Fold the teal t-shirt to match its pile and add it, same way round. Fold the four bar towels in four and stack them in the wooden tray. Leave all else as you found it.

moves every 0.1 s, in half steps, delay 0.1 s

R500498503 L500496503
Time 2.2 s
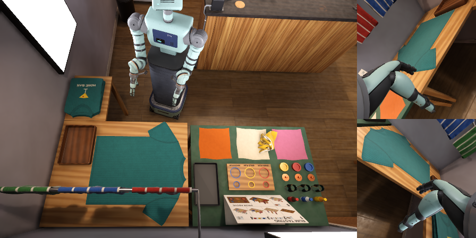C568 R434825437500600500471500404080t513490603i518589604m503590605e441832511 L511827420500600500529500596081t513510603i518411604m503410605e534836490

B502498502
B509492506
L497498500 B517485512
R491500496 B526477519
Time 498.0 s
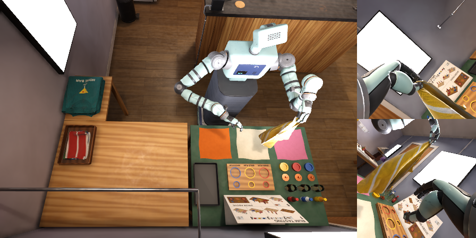C568 R612808358552571452552430452048t512509604i517570605m503570605e510794429 L667733345491588454517547587000t512464603i517454605m504456604e700773390

B485448500
B484445500
B484442500
B484439499
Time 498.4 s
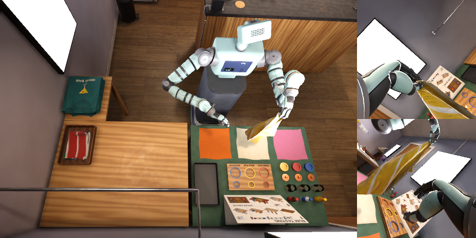C568 R588808365552571452552429452048t512509604i517570605m503570605e486794435 L643733352491588454517547587000t512464603i517454605m504456604e676773397

R499498502 B483437499
B482435500
B481433500
L498496506 B481432500
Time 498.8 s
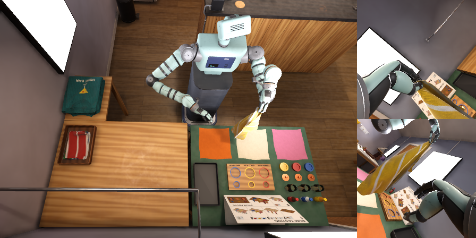C568 R563809372552571452552429452048t512509604i517570605m503570605e465794441 L618733358491588454517547587000t512464603i517454605m504456604e654773402

B481431499
B481429499
B481429500
B481430500
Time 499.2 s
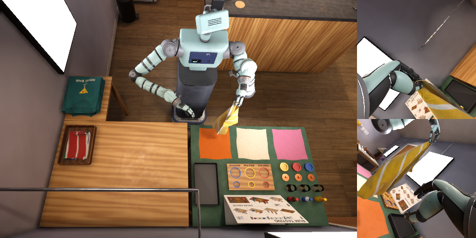C568 R532808381552571452552429452048t512509604i517570605m503570605e434794450 L587733367491588454517547587000t512464603i517454605m504456604e623773411

B480430499
B480430499
B481431500
B482432500
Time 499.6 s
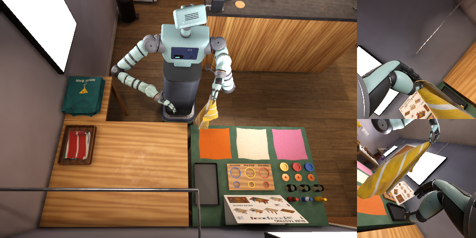C568 R501808389552571452552429451048t512509604i517570605m503570605e403794459 L555733376491588454517547587000t512464603i517454605m504456604e592773420

B482434500
B482436500
B483438499
B484441499
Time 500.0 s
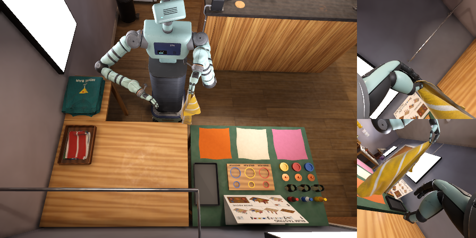C568 R471809398552571452551429451048t512509604i517570605m503570605e373794468 L526733384491588454517547587000t512464603i517454605m504456604e562773428

B484443500
B485446500
B486450500
B487453500
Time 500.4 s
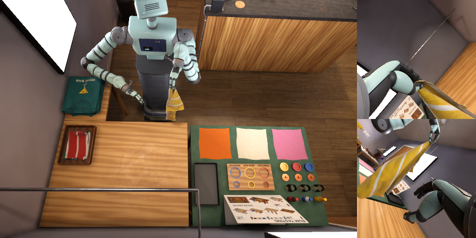C568 R445808405552571452551429451048t512509604i517570605m503570605e348794475 L500733392491588454517547586000t512464603i517454605m504456604e537773435

B488457500
B490461499
B491465499
B492470500
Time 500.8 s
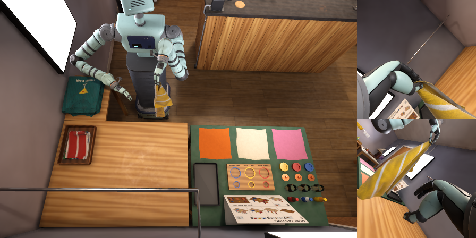C568 R426808411552571452551429451048t512509604i517570605m503570605e329794481 L480733397491588454517547586000t512464603i517454605m504456604e518773441

B492475500
B494479500
B496483500
B497488500
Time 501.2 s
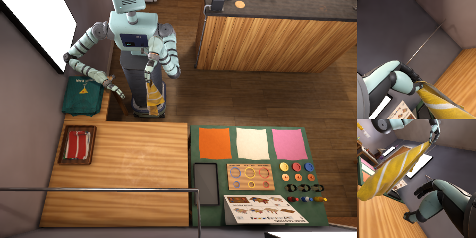C568 R414808414552571452551429451048t512509604i517570605m503570605e317794484 L469733401491588454517547586000t512464603i517454605m504456604e506773444

B498493500
hold
hold
hold
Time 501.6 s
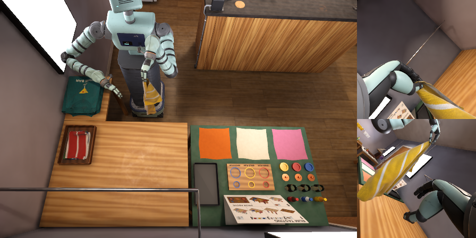C568 R410808415552571452551429451048t512509604i517570605m503570605e313794485 L465733401491588454517547586000t512464603i517454605m504456604e502773445

hold
R496496502501500498500 L497498505500504500500
R493496500504502498500 L495502507500510500500e515506503
R491498496506502499500 L495508507500516500500e525508506
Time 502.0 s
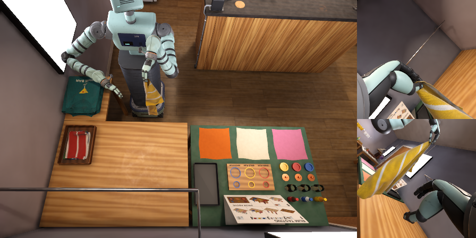C568 R411808415552571452551429451048t512509604i517570605m503570605e313794485 L466733401490588454518547586000t512464603i517454605m504456604e502773445

R491498496507502497500 L497510508501522498500
R491496496508502499500 L498510506501524498500
R491496496508502499500 L497510505502522501500
R489496495507504497500 L494512505502522501500
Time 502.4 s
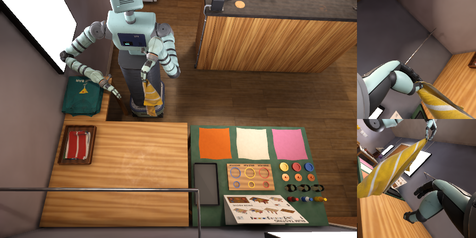C568 R408808414552573456549432446048t512509604i517570605m503570605e312791485 L464736402484589457533546582000t512464603i517454605m504456604e506776446

R489496495507504497500 L494512508500522500500
R489496495508502499500 L494510508501522498500
R491496496510502497500 L495510507501522498500
R491498496508502496500 L495510507500524500500e486518502
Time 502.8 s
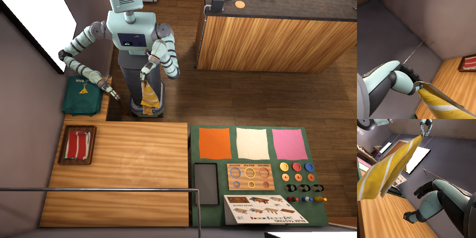C568 R406808412553574459547434441048t512509604i517570605m503570605e311788485 L463739403478589460545546577000t513464603i517454605m504456604e506779447

R489498495507502497500 L495512507500524500500
R489496495508502499500 L494512505503522500500
R489496495508502499500 L494510505503522500500
R491496496507502497500 L495510507500522500500
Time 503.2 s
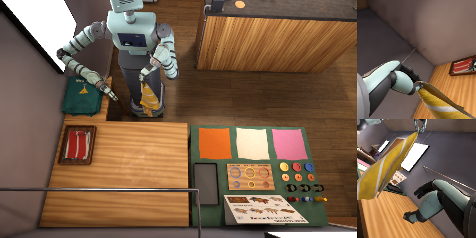C568 R403808411554576463544437436048t512509604i517570605m503570605e310785484 L461742404471589465558545568000t513464603i517454605m504456604e504783447

R490496497507504497500 L497510505500522500500
R488496496508504499500 L495510507501522498500
R489496495508502499500 L495512507501522498500e487508501
R489496495507502497500 L495512507500522500500
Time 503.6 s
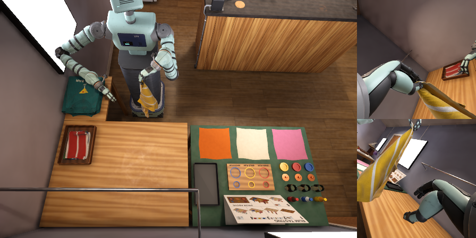C568 R401808409554577466542440432048t512509604i517570605m503570605e309782484 L459745405467590471569544557000t513464603i517454605m504456604e504785448

R489498495508502496500 L494510505500524500500
R491496496510502497500 L494510505501524498500
R491496496508504499500 L494510505503522500500
R491496496508504499500 L495510507502522501500
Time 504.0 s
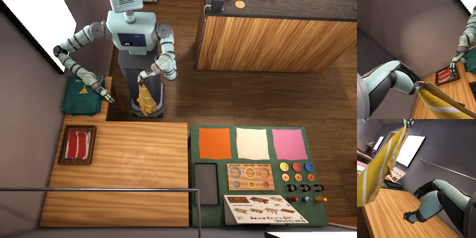C568 R398808408556578470539444427048t512509604i517570605m503570605e308778484 L457748406463590478578543544000t513464603i517454605m504456604e502786448

R491498496508502499500 L495510507500522500500
R491496496507502497500 L495510507501522498500
R489496495507502497500 L495510504501522498500e490500497
R491496496506502499500 L497508505500518500500
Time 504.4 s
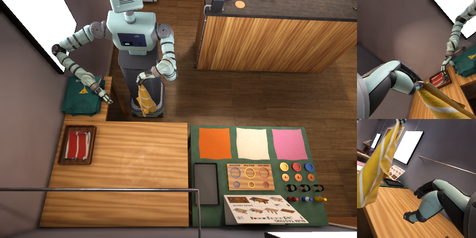C568 R396808406556578474537448423048t512509604i517570605m503570605e308774483 L456751407460590485585543531000t513464603i517454605m504457603e502786448

R494498498504502498500 L497504505500512500500
R499496502503500500500 L500500503
L502498504500502500500
hold
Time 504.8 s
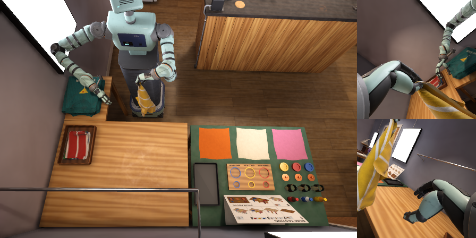C568 R394808405557579476536450421048t512509604i517570605m503570605e308771483 L455753407459591489588542522000t513464603i517454605m504457603e501787448

hold
hold
hold
hold
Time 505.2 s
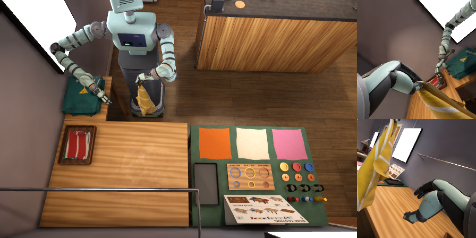C568 R394808405557579476536450421048t512509604i517570605m503570605e308771482 L455753407459591490588543522000t513464603i517454605m504457603e501787448

hold
hold
hold
hold
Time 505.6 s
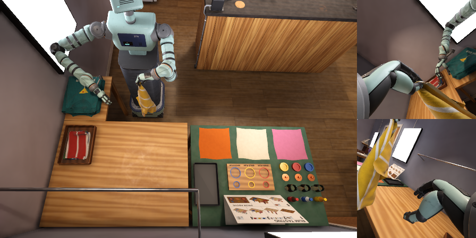C568 R394808405557579476536450421048t512509604i517570605m503570605e308771482 L455753407459591490588542522000t513464603i517454605m504457603e501787448

hold
hold
hold
hold
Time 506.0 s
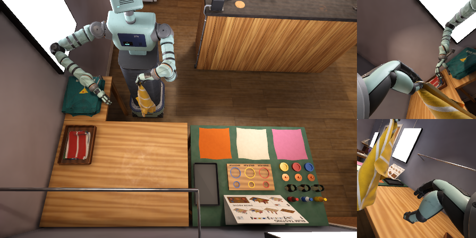C568 R394808405557579476536450421048t512509604i517570605m503570605e308771482 L455753407459591490588542522000t513464603i517454605m504457603e501787448

hold
hold
hold
hold
hold
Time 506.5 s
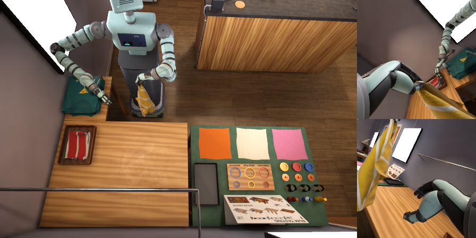C568 R394808405557579476536450421048t512509604i517570605m503570605e308771482 L455753407459591490588542522000t513464603i517454605m504457603e501787448

hold
hold
hold
hold
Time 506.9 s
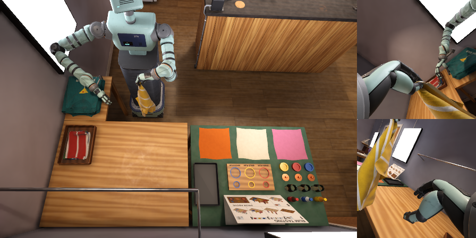C568 R394808405557579476536450421048t512509604i517570605m503570605e308771482 L455753407459591490588542522000t513464603i517454605m504457603e501787448

hold
hold
hold
hold
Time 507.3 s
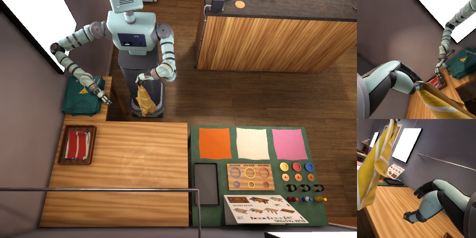C568 R394808405557579476536450421048t512509604i517570605m503570605e308771482 L455753407459591490588542522000t513464603i517454605m504457603e501787448

hold
hold
hold
hold
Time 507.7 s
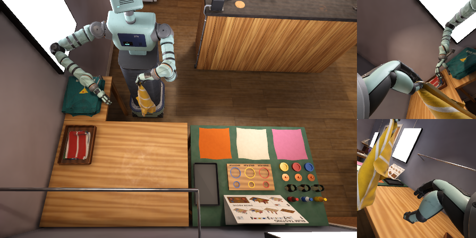C568 R394808405557579476536450421048t512509604i517570605m503570605e308771482 L455753407459591490588542522000t513464603i517454605m504457603e501787448

hold
hold
hold
hold
R503498502498500499500
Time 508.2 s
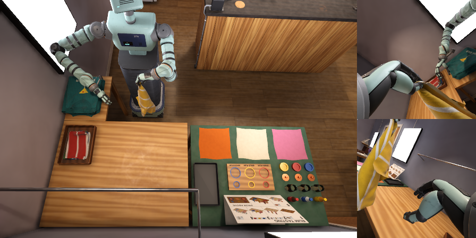C568 R394808405557579476536450421048t512509604i517570605m503570605e308771482 L455753407459591490588542522000t513464603i517454605m504457603e501787448

R513496506496500495500
R523494509494500491500t500501500
R534494512493500485500t501505500i500497500m500498500
R541494515489502480500t500502500i500498500
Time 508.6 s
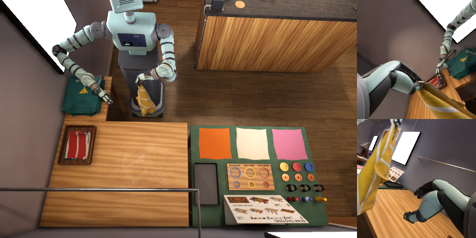C568 R398808406561575474533446423048t512509604i517570605m503570605e308776483 L455753407459591490588542522000t513464603i517454605m504457603e501787448

R546492515488502479500t501505500i500497500
R546492515489502477500t501511499i500493499m500496499
R546492515489502477500t500501500i500499500m500499500
R546492515488502479500t500506500i500495500m500496500
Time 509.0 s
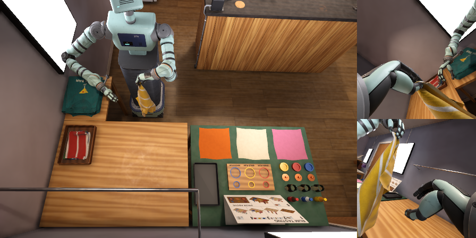C568 R408806409571562468523436427035t513517604i517564605m503567605e313795486 L455753407459591490588542522000t513464603i517454605m504457603e501787448

R548492515486502478500t499496500i500501500m500498500
R548494515487502476500t500498500i500499500m500498500
R546494515489502477500m500499500
R546492515488502479500t500501500i500499500m500498500
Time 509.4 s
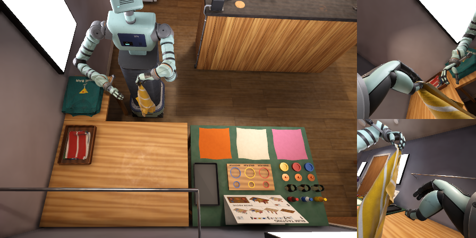C568 R419804412581544461508426434036t513515604i517563605m503564605e329819492 L455753407459591490588542522000t513464603i517454605m504457603e501787448

R547492516488502479500t500503500i500498500m500499500
R546494515488502479500t500510499i500494499m500498500
R536494511490500483500t500501500i500499500m500500501
R526494509494500488500t500507499i500495499m500496500
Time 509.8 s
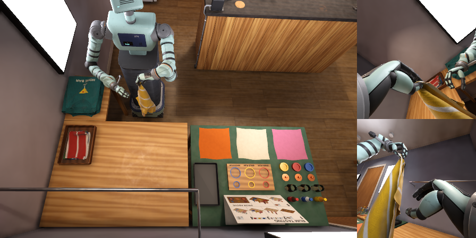C568 R428803414585530457497420439028t513521604i517560605m503563605e341829496 L455753407459591490588543522000t513464603i517454605m504457603e501787448

R513496506t500496500i501502500m500499500
R502496504500500497500t500496501
Ri500503501
hold
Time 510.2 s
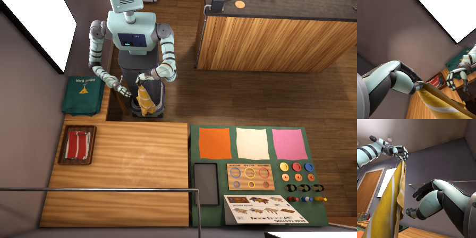C568 R431803415586525457494420441030t513518604i518561605m503561605e346832498 L455753407459590490588543522000t513464603i517454605m504457603e501787448

hold
hold
hold
R499498502
hold
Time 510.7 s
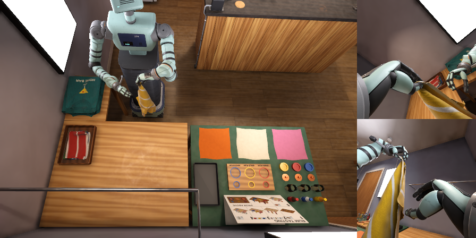C568 R430803415587525457494420441032t513517605i517562606m503562605e346832498 L455753407459590490588543522000t513464603i517454605m504457603e501787448

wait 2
R504498501
R511500498
R516502494
R520504492
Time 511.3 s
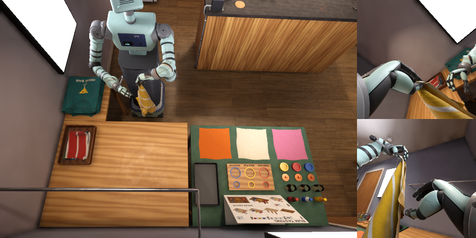C568 R431803414587525457494420441032t513517605i517562606m503562605e347832498 L455753407459591490588543522000t513464603i517454605m504457603e501787448

R523504492
R523504492
R523504492
R520504492
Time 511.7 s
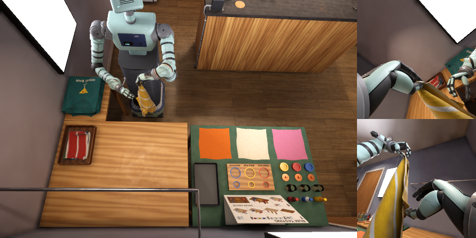C568 R436805412587525457494420441032t513517605i517562606m503562605e352833496 L455753407459591490588543522000t513464603i517454605m504457603e501787448

R516502494
R512500496
R506498499
hold
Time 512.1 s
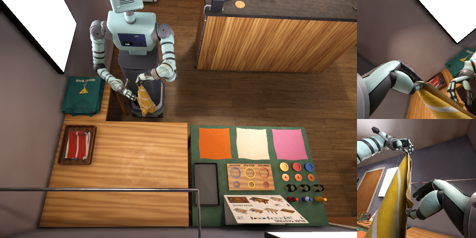C568 R440806410587525457494420441032t513517605i517562606m503562605e356833494 L455753407459590490588543522000t513464603i517454605m504457603e501787448

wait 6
Rt500503500i500498500
Rt501510498i500494499m500498499
Rt500505500i500495500m500495500
hold
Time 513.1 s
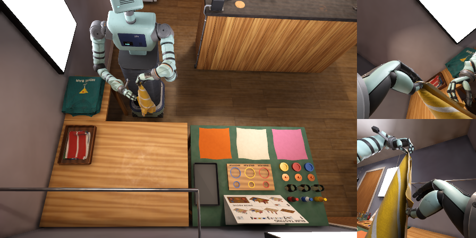C568 R440806410587525457494420441027t513520604i517559605m503561605e356833494 L455753407459590490588543522000t513464603i517454605m504457603e501787448

Rt499498500i500501500m500501500
Rt500506499i500496499m500499500
Rt500502500i500497500m500498500
Rt500502500m500496500
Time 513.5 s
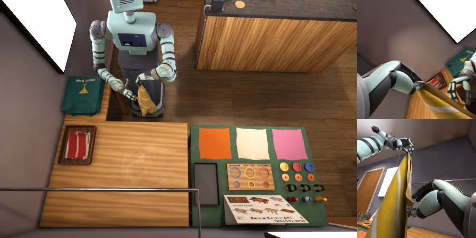C568 R440806410587525457494420441021t513523604i517556605m503559605e356833494 L455753407459590490588543522000t513464603i517454605m504457603e501787448

Rt500501500m500499500
Rt501509497i500495498m500498499
Rt500502500i500497500m500496500
Ri500499500m500499500
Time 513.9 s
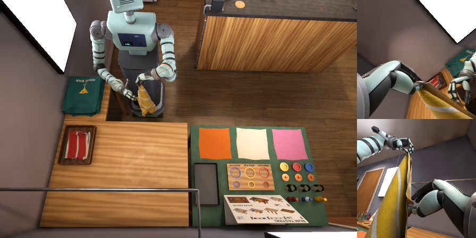C568 R440806410587525457494420441011t513529603i517551604m503555605e356833494 L455753407459590490588543522000t513464603i517454605m504457603e501787448

Rt500505499i500496499m500498500
Rt500498500i500501500m500500501
Rt500504499i500497500m500498500
Rt499497501i500502501
Rt500502500i500499500
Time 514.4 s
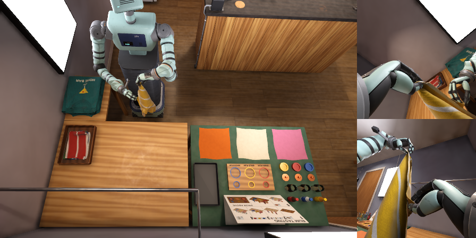C568 R440806410587525457494420441008t513530603i517549605m503552605e356833494 L455753407459590490588543522000t513464603i517454605m504457603e501787448

Rt501509498i500495498m500496499
Rt500499501i500500501m500499500
Rt500501500i500498500m500499500
Rt500507497i500494498m500497499
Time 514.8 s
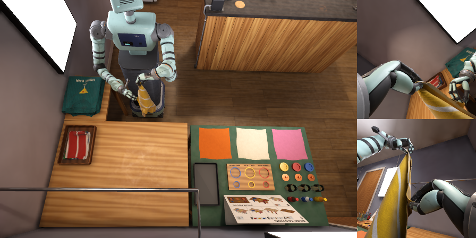C568 R440806410587525457494420441004t513533603i517548605m503550605e356833494 L455753407459590490588543522000t513464603i517454605m504457603e501787448

Rt502515494i499489495m500494498
hold
hold
hold
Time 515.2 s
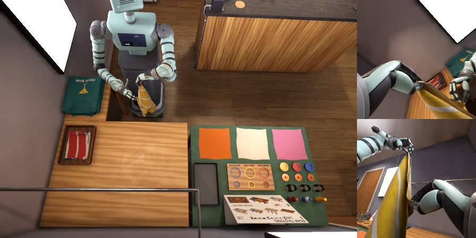C568 R440806410587525457494420441000t513537602i517546604m503545603e356833494 L455753407459590490588543522000t513464603i517454605m504457603e501787448

Rt502511495i500491496
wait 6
Rt502511495
hold
hold
R490494500502500501500 L500498503
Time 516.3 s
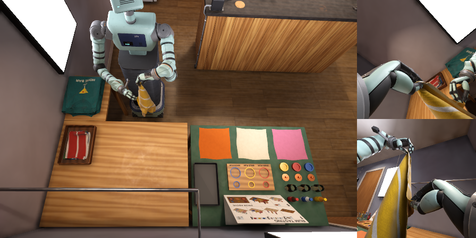C568 R440806410587525457494420441000t513537602i517546604m503545603e356833494 L455753407459590490588543522000t513464603i517454605m504457603e501787448

R484492498505502503500 L502498501500502500500
R475488497508502506500 L503498500500504500500
R469484495510502507500 L504498501500506500500
R468482497510502507500 L506498502499506502500
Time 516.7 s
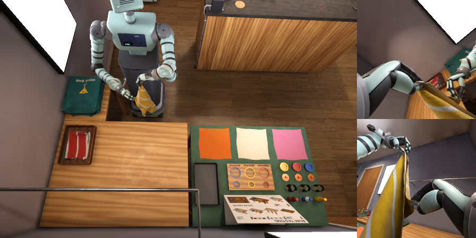C568 R436804409585530457496422437000t513537602i517546604m503545603e352831493 L456753407458590491588543520000t513464603i517454605m504457603e501786448

R468480497510502507500 L506498502499506502500
R471480496511502508500
R471478496511502508500e459468478 L504498501500504500500
R472478498510502507500e461466479 L506498502500506500500
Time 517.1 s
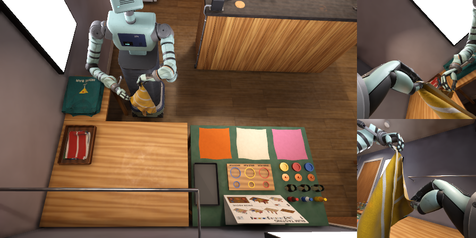C568 R429801408583539459499428431000t513537602i517546604m503545603e344827489 L457754407457590492589543517000t513464603i517454605m504457603e502786448

R474478499510504507500 L506498502500506500500
R474476499511504508500 L506498502499506502500
R476474500511502508500 L507498500499506502500
R477474501510502507500 L507498500
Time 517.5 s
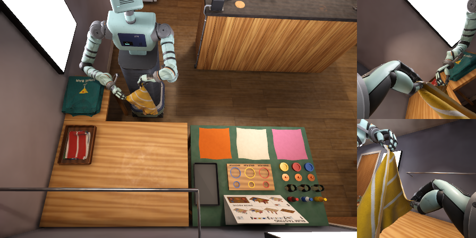C568 R423797407579547460501434425000t513537602i517546604m503545603e336820486 L458754406456590494589544512000t513464603i517454605m504457603e503785448

R477472501510502507500 L504498501500504500500
R477470501511502508500 L504498501500506500500
R477468501511502508500 L506498502500506500500
R477468501510502507500 L506498502499506502500
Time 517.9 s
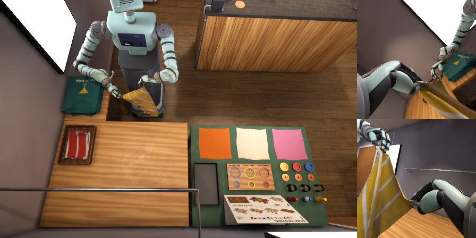C568 R418791407576554463504441420000t513537602i517546604m503545603e329812482 L459754406456590496589544509000t513464603i517454605m504457603e504784448

R480466501510502507500 L506498502499506502500
R482466502510502507500 L506498502502504501500
R482466502511502508500m501498500 L506500502500504500500
R484464501511502508500 L506500502500506500500
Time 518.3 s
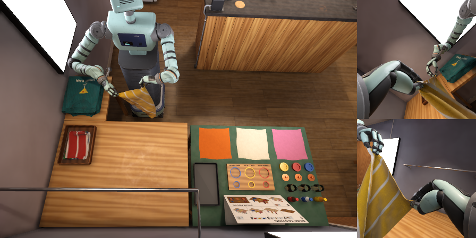C568 R413785406572561467505447415000t513537602i517546604m503545603e323802478 L460754406455589497589545506000t513464603i517454605m504457603e505784448

R487464501510502507500i500490496 L507498500500506500500
R490464500510502507500 L507498500499504502500
R493464500511502508500 L506498502499504502500
R494464501511502508500m500498499 L506498502500506500500
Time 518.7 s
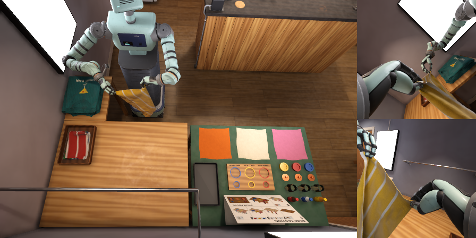C568 R410778406568568471507455411000t513537602i517546604m504544604e320791474 L462755405454589499589546502000t513464603i517454605m504457603e506783448

R494464501510504507500t501512495 L506498502500506500500e512492501
R494464501510504507500 L506498502500504500500e512494501
R494464501511502508500 L506498502500504503500e506494499
R497462500511502508500 L506498502500506503500
